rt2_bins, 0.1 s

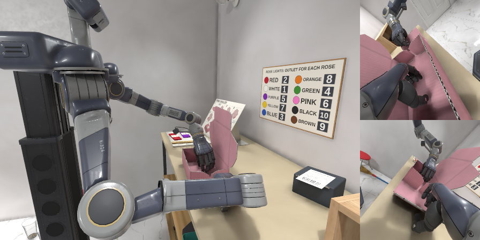R 462 -214 19, 5 37 -93, 11 92 38, 27, tips 16 17 107, 16 76 108, 6 44 75, -10 41 66, -21 39 60. L 477 22 18, 9 0 -100, -4 100 0, 46, tips 15 -17 125, 21 -77 125, 4 -78 125, -13 -78 121, -27 -80 109. Base. Camera 229 -733 414, 19 96 -21, 98 -20 -2

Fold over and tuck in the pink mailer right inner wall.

0 128 128 128 128 128 128 200 128 128 128 128 127 128 128 128 128 128 128 128 128 128 128 128 128 128 128 128 128 108 128 128 128 128 128 128 128 128 128 128 128 128 128 128 128 128 128 128
